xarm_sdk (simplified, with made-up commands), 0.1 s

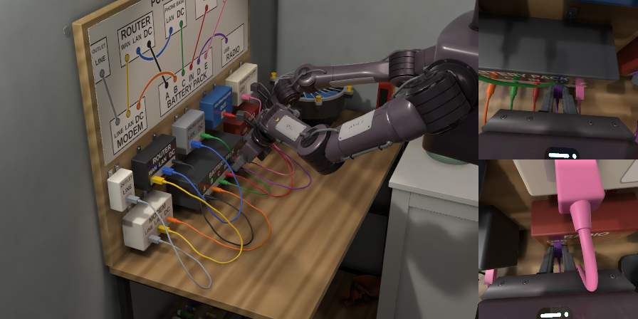R 754 -165 65, 56 9 -82, 16 -99 1, 16. L 688 6 64, 57 8 -82, 15 -99 0, 16. Base. Camera -270 1429 1085, 48 -72 -50, -83 -55 -1
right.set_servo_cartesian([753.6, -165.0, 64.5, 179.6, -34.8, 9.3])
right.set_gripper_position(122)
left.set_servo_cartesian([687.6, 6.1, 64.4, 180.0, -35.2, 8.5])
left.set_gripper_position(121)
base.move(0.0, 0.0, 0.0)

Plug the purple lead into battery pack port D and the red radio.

right.set_servo_cartesian([756.4, -163.8, 64.7, 179.5, -35.7, 9.3])
right.set_gripper_position(0)
left.set_servo_cartesian([689.3, 6.8, 64.6, 179.9, -36.1, 9.0])
left.set_gripper_position(0)
